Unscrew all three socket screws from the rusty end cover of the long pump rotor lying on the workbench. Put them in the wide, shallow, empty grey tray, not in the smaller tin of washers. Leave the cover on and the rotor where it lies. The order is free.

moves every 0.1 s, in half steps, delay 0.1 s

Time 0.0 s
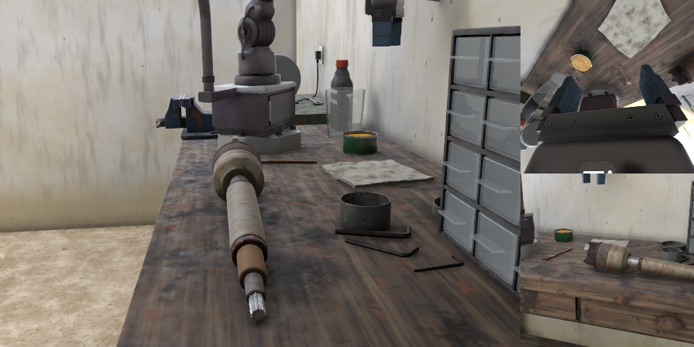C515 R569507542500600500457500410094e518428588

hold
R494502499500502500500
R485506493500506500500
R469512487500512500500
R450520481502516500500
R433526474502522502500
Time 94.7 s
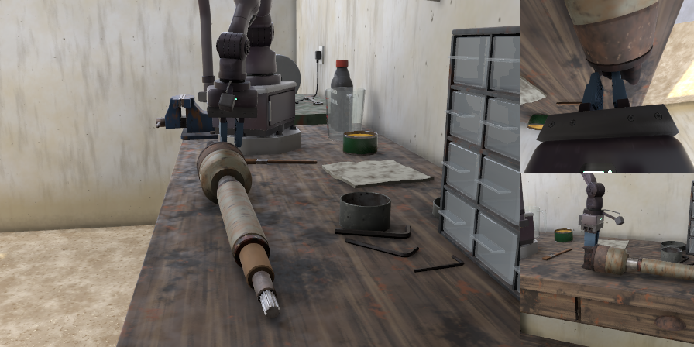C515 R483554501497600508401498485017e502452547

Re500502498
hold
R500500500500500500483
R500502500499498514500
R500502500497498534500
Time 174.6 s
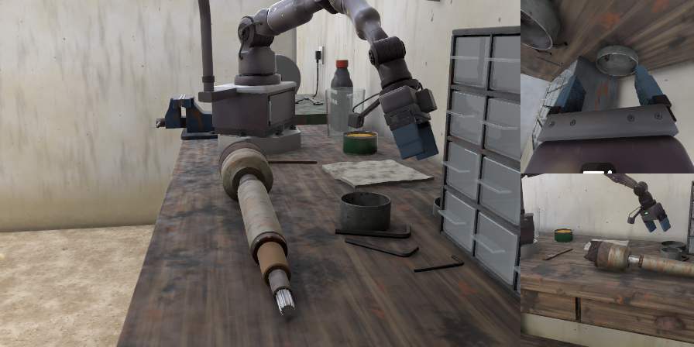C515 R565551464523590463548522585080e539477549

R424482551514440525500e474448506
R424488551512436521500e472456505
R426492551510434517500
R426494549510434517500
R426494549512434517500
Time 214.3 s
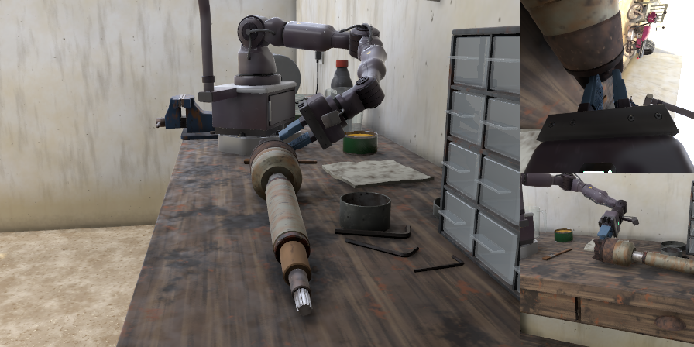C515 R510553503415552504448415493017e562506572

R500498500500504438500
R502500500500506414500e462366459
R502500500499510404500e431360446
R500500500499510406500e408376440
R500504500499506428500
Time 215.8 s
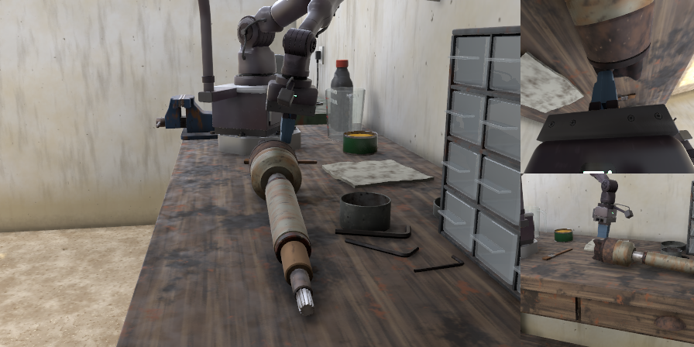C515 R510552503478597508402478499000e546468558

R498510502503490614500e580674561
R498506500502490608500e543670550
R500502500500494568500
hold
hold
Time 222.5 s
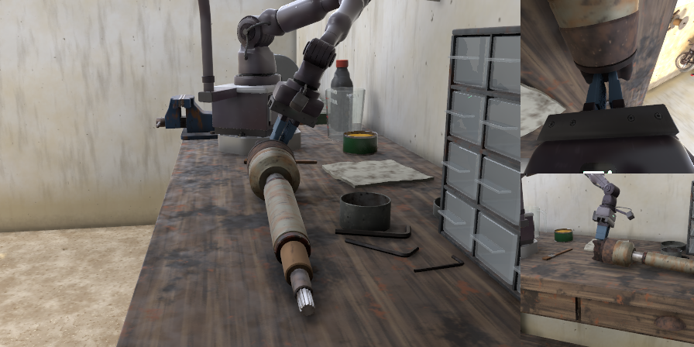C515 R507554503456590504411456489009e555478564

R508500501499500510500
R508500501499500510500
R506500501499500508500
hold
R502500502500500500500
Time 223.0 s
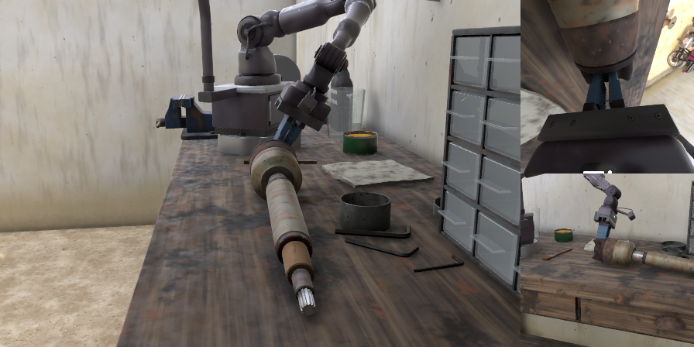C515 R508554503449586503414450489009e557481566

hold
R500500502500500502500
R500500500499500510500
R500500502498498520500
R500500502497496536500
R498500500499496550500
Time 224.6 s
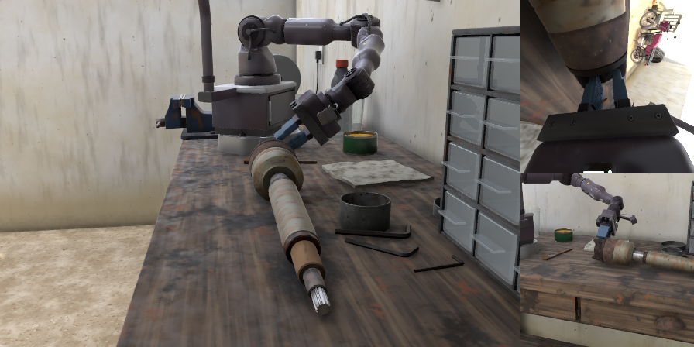C515 R508554503424565500435425488019e563500573

R502500502507510403500e421352433
R500500500507508407500e399380431
R500500498503506429500e409420446
R502500498502504454500e437456466
R502500500502500476500
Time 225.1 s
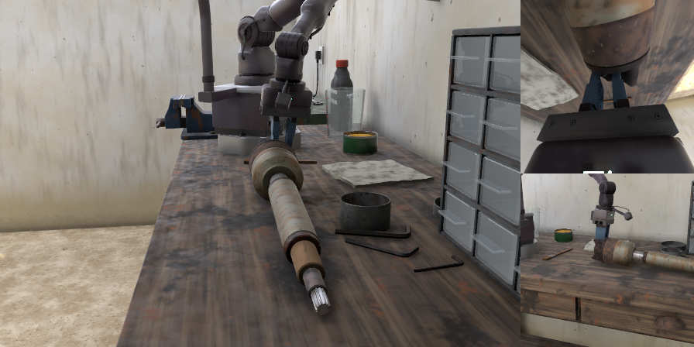C515 R509554503493599508401493492017e543466557

hold
R500504500500500500500
hold
R500504500500500504483
R498504502500498522500
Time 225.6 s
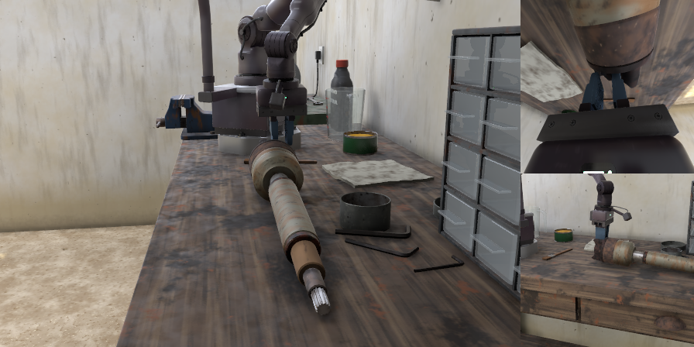C515 R509554503500600508400500492013e538464555

R496506502498496544500
R496506502497494575500
R496506502493492601500e613642574
R498506502492490613500e596682579
R498504500494490607500e552682563
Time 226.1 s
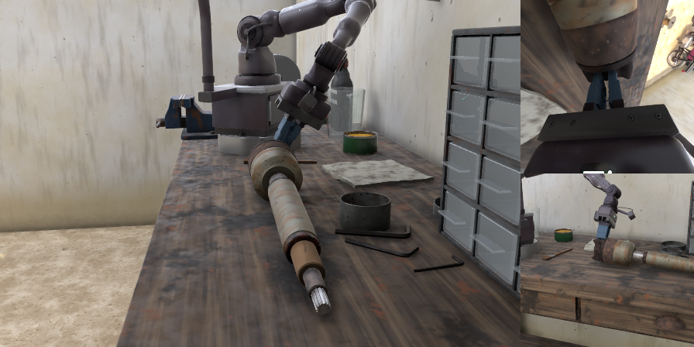C515 R508553503440580502420441489008e557481566

R500504500496494567500
hold
R498504500500500504500
hold
R500504500500500498510
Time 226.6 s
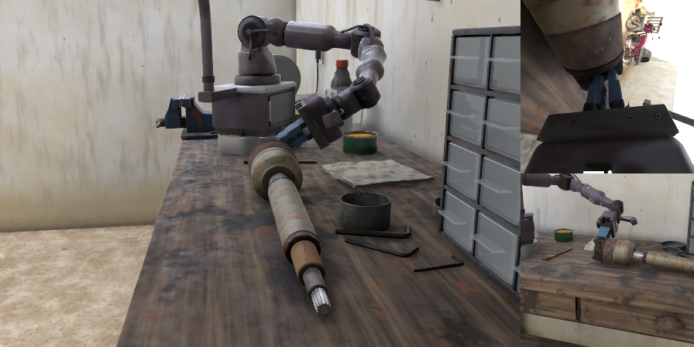C515 R508553503413550497451414489008e564506575

R500504500503500486509
R500502500503502468500
R502498500504506439500
R504498502506508413500
R502498502507508403500e419352433
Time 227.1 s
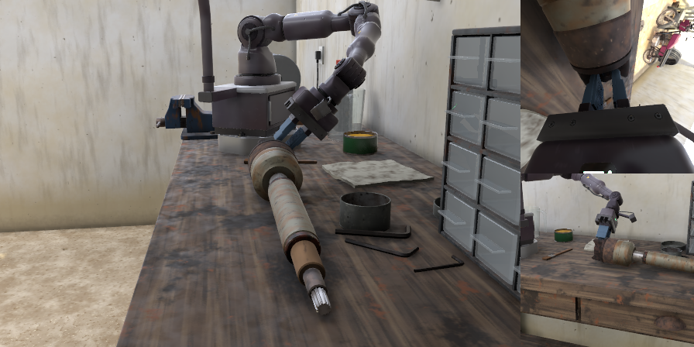C515 R508554503436577502423437489017e562493571

R500500500507508407500e397378431
R502500498505506427500e406420444
R502498498502504454500
R500500500500502478500
R500502500
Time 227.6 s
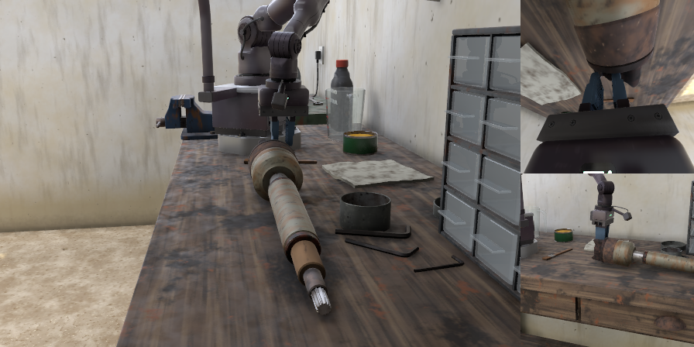C515 R509554503499600508400500493017e539464555

hold
hold
R498504500500498520483
R498504500498496544500
R498504502497492575500
R496502500495490601500e615640574
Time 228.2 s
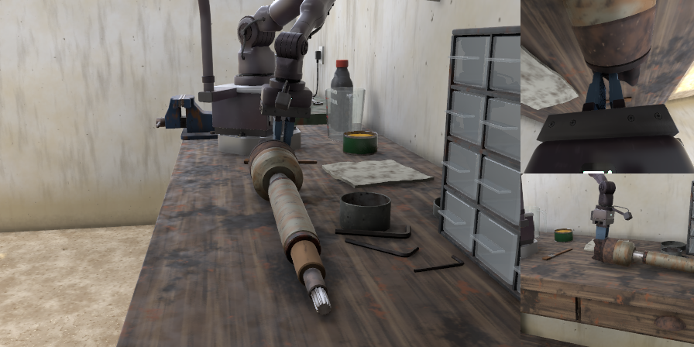C515 R508554503477597506403478491009e550472561

R498502500492490613500
R500502500492490607500
R500502500494494567500
R500502500498498524500
hold
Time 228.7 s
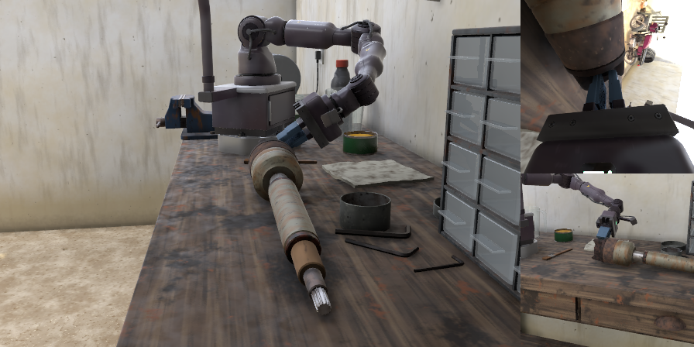C515 R508554503414551497449415490009e564505575

hold
R500500500503500486510
R500500500503502466508
R500500500504506437500
R502498500508508413500e453360446
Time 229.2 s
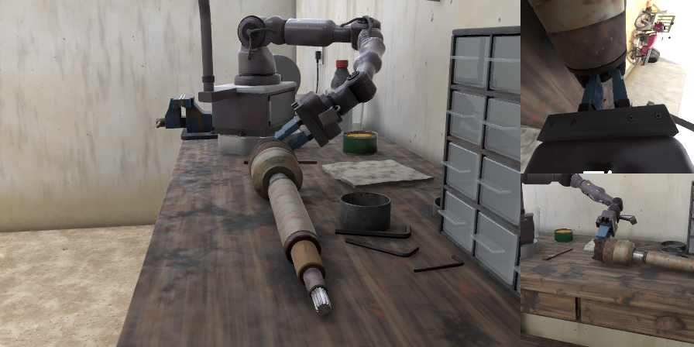C515 R508554503421561499440421489017e563499573

R502498500507508405500
R502500500505508407500
R502498498503506427500
R502498498502502454500
R500500500502500478500
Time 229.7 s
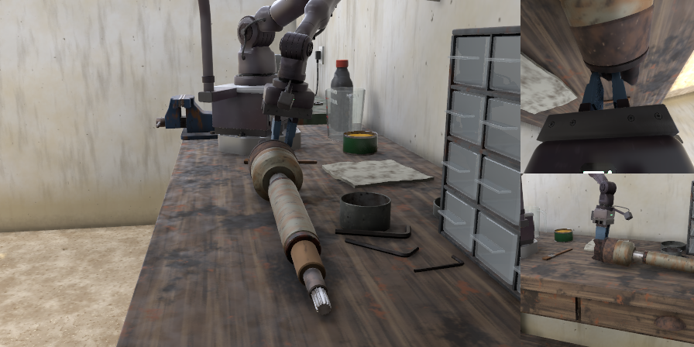C515 R509554503489599507401490492017e542465557

hold
hold
hold
R500504502500500520483
R498504502498498544500e565544532
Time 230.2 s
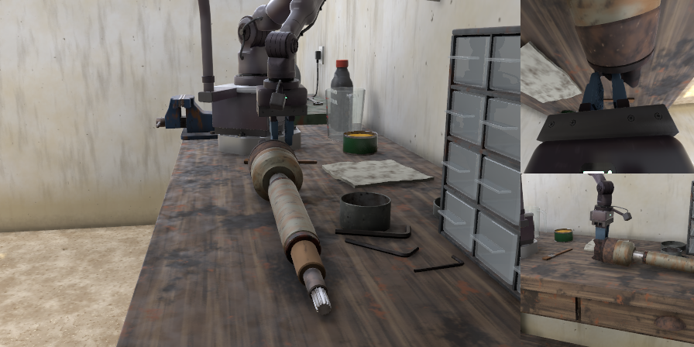C515 R508554503497600508400498492017e540464556

R498504502497494575500e602588555
R496502500495490599500e613638574
R500502502494490611500
R500502500492490607500
R500500500494494567500
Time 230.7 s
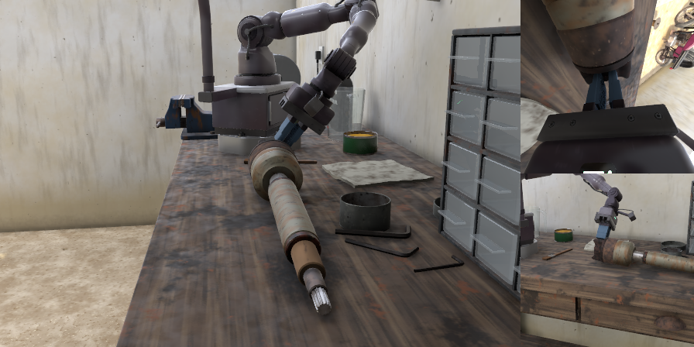C515 R508554503424565500435425489009e563501573

hold
hold
hold
R500500500503500486510
R502500500503502468508
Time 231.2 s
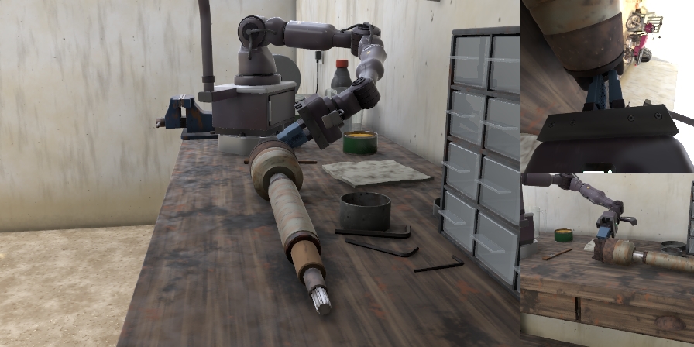C515 R508554503414551497449414489009e564503574

R502500500506506437500
R502500502508508413500e451358446
R500500502507508403500e420354435
R500500500505508407500e395376431
R502498498503506427500e405418447
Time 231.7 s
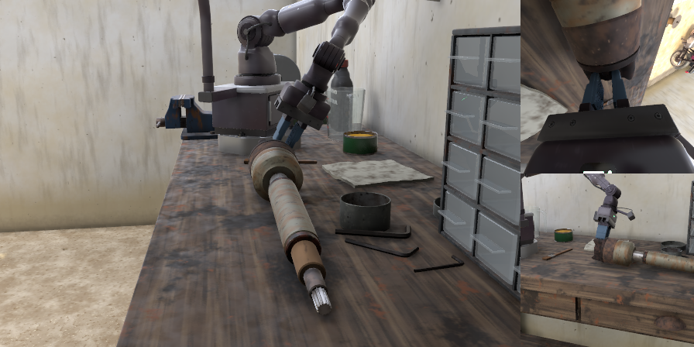C515 R508554504469595506405470490017e547469559

R502498498502504454500
R500500500502502478500
hold
hold
hold
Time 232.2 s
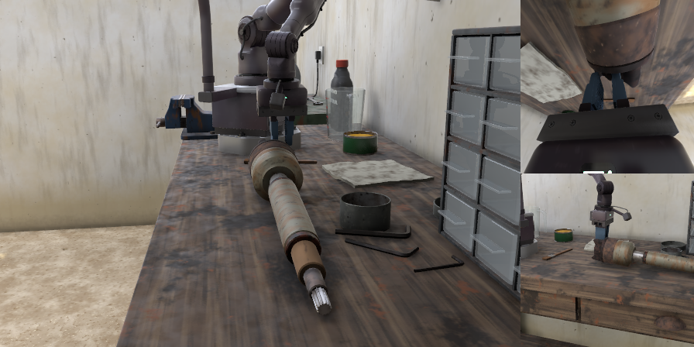C515 R509554503499600508400500493017e538463555

R500504502500498520483
R498504502498496542500
R498504502497494573500
R496502500493492601500e615638574
R498502500492490611500e598678579
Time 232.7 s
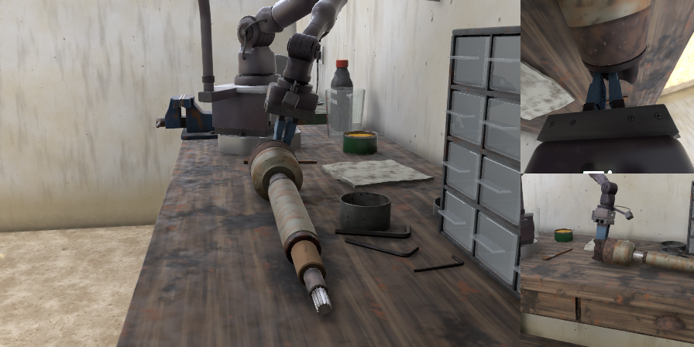C515 R508554503468594506406468490009e550472561

R498500500494490605500
R500500500496494567500
hold
hold
hold
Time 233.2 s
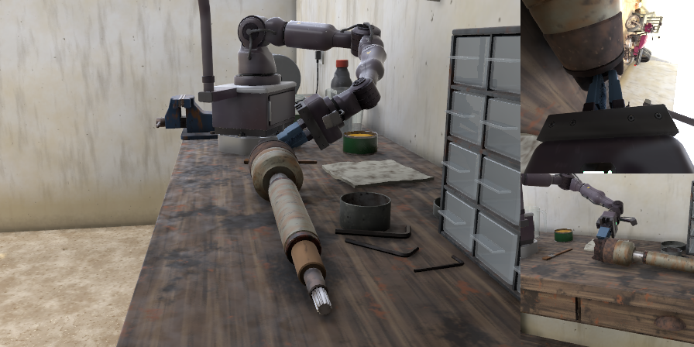C515 R508554503413550497450414489009e564505575

R500500500503500486510
R502500500503502468508
R500500500504506437500
R502500500508508413500e451356444
R502500500507508403500e417354433
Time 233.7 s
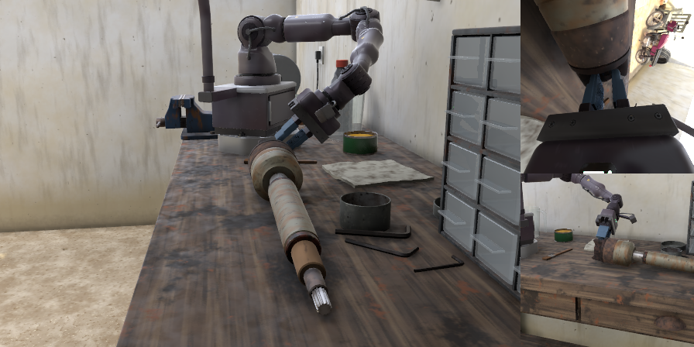C515 R508554503430571500429430489017e562491570

R500500500507508407500e395376431
R500498500505506427500e405418447
R502498500502504454500
R502500500500502478500
hold
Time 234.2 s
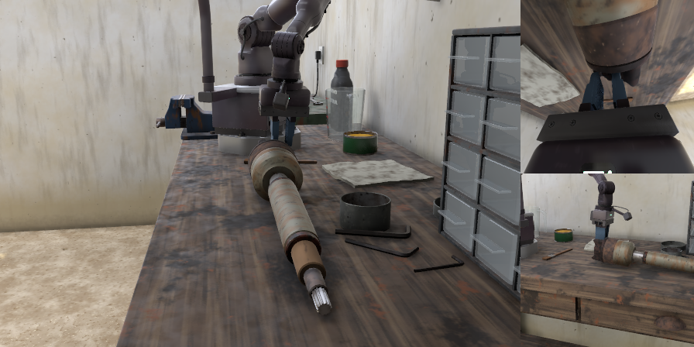C515 R509554503496600508400497492017e539464555

hold
R500504500500498520483
R498504500498496544500
R498504502497494575500
R496504500495492599500e613636572
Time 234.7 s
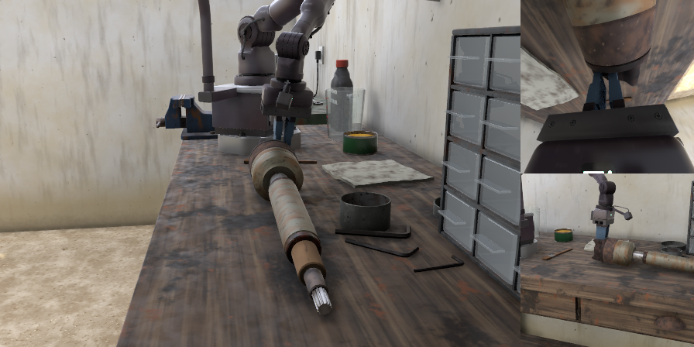C515 R508554503476597507403477491009e550472561

R498504500494490611500e596676577
R498502500494490607500e554678565
R500502500496492567500
hold
R498502500500500502500
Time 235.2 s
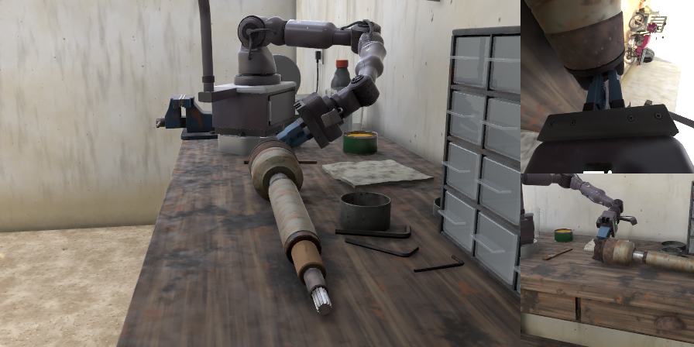C515 R508554503413550497451414489009e564505575

hold
hold
R500500500503502486510
R500500500505504465508
R500500500506506437500
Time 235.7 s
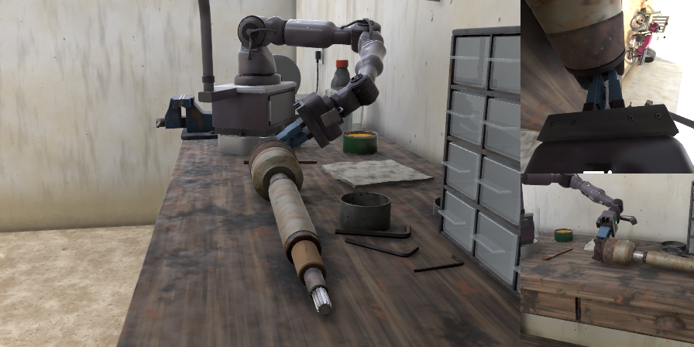C515 R508554503420560499440421489017e563498573

R502500500506506413500e451356446
R500500502507508403500e418354435
R500500502507508407500
R502498498503506429500
R502498498502504454500
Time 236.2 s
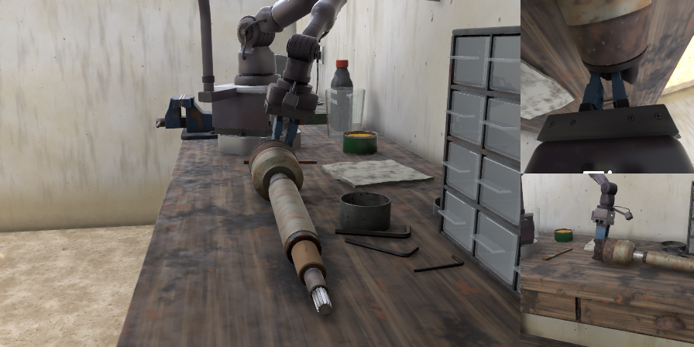C515 R509554504489599507401489492017e542465557

R500500500502502476500
hold
hold
R500504502500498522483
R498504502498496544500
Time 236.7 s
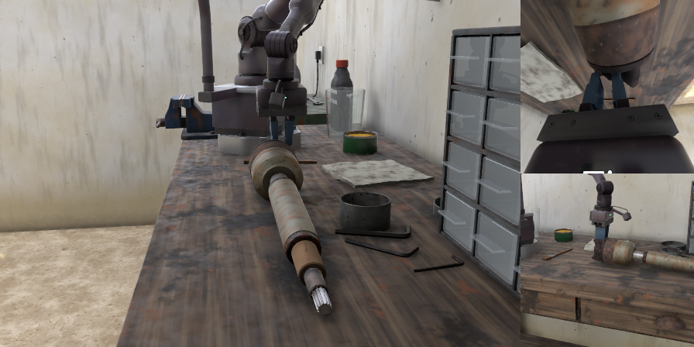C515 R508554504493599508400494492015e540464556

R498504502497492575500e602586555
R496502500493492601500e619640573
R500502500492490611500e598676577
R498502500494490607500
R500500500496494567500
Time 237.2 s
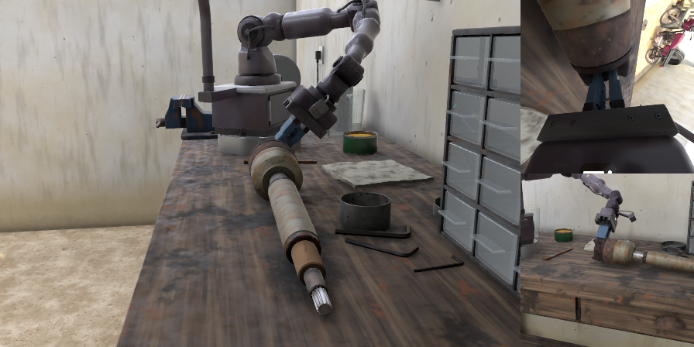C515 R508554504424566500435425489009e561490570

R500502500498498522500
hold
hold
R500500500503500486510
R502500500503502466508
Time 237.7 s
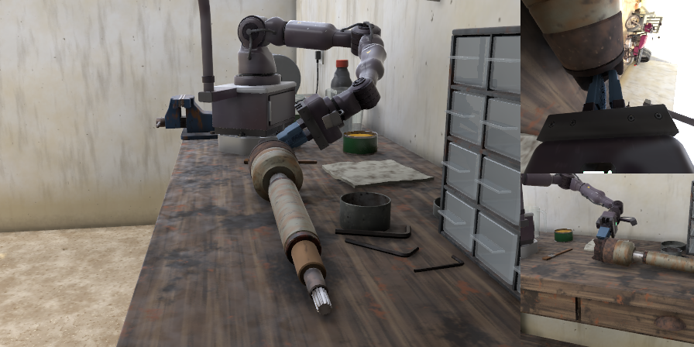C515 R508554504414551497450414489009e564504575

R500500500506506437500
R502500500508508413500e449356445
R502500500507510403500e415354434
R500500500505508407500e393376432
R500498498503506427500e405418449
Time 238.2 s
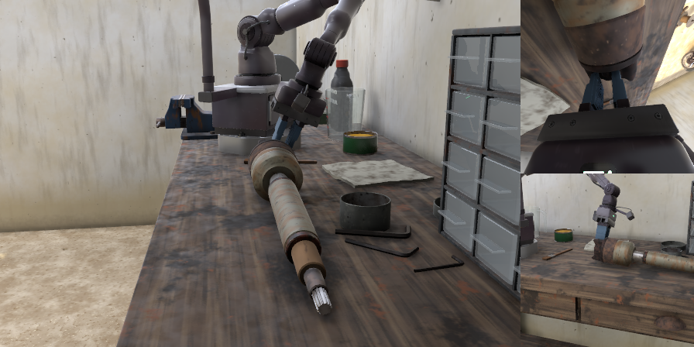C515 R508554504477597507403478491017e546468559

R502498498502502454500
R502500500502500478500
hold
hold
R498504502500500520483
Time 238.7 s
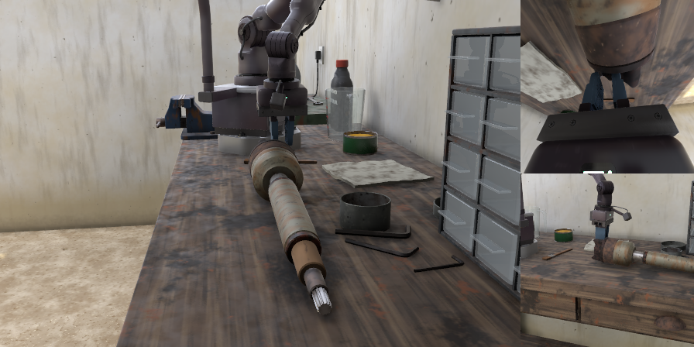C515 R509554503499600508400500492017e538463555

R498504502498498544500
R498504502497494575500
R496504502493490599500e617636571
R498504500492490611500
R498502500494492607500
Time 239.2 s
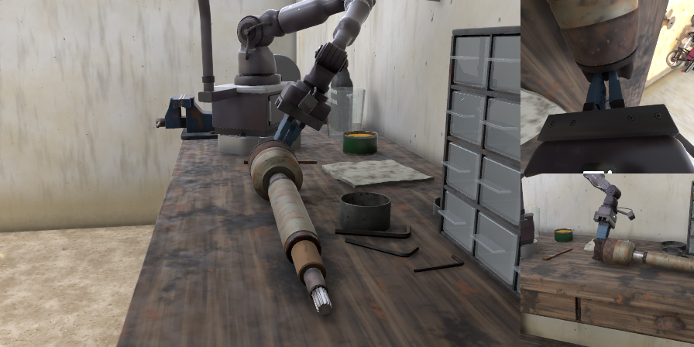C515 R508554503431573501428432489009e561490570

R500500500496494567500
hold
R498500500500500502500
hold
hold
